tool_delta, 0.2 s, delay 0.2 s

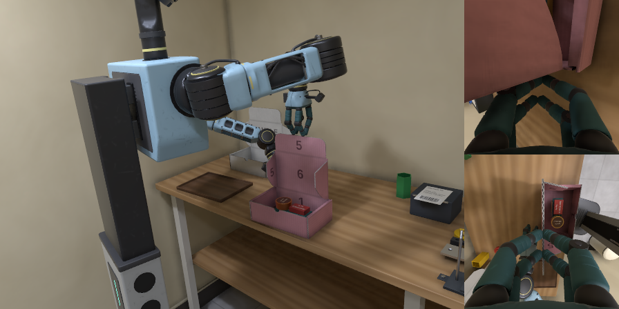R 190 317 1164, 0 100 0, -68 0 -73, 0, tips 19 -4 131, 19 8 131, -19 7 131, -19 -6 131. L 172 561 1238, 36 78 -51, -58 62 54, 0, tips 19 8 131, 19 -5 131, -19 -13 130, -19 1 129. Base. Camera 1410, -3 31 95, 100 10 0

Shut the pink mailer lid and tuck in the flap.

R500527512500500500500t500506498i500492496m500492497r500508497 L505499500t500498499i500504498m500502499r500499499 B500500500
